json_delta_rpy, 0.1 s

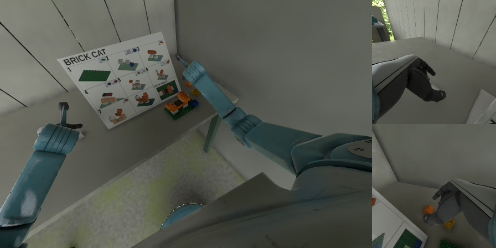R 712 -298 99, 69 19 -70, 25 -97 -1, 34, tips 15 13 125, 15 81 126, 6 43 74. L 631 270 75, 69 -16 -70, -21 -98 1, 34, tips 15 -13 124, 15 -80 125, 7 -44 74. Base. Camera 184 -31 486, 53 -25 -81, -43 -90 0

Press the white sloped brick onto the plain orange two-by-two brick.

{"right": {"position": {"x": 7.0, "y": -6.9, "z": -1.4}, "grip": 0.35}, "left": {"position": {"x": 0.3, "y": 0.6, "z": -2.0}, "rotation": {"roll": 0.1, "pitch": -0.4, "yaw": 3.8}}}
